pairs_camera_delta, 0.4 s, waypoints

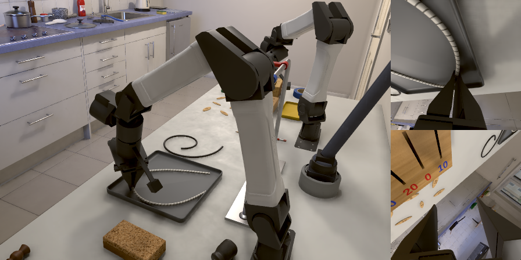R 202 -164 1242, -83 56 1, -14 -20 -97, 75. L -158 139 809, -19 69 70, -89 18 -42, 4. Camera 506, 5 -90 -44

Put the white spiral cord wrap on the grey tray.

L: position x=+0 y=+0 z=+0 rotation rx=+0.7 ry=+0.2 rz=+0.5 grip=+22
